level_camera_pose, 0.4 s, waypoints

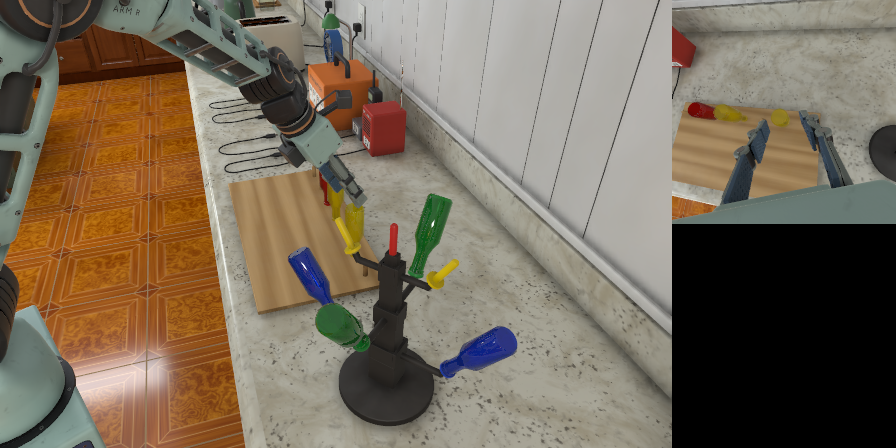R 7 493 805, 41 87 29, 59 0 -81, 55. Base. Camera 680, -1 58 81, 100 2 0
R502623451541587529559500419055 B500500500

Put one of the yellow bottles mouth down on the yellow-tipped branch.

R500628453541586529559500419055
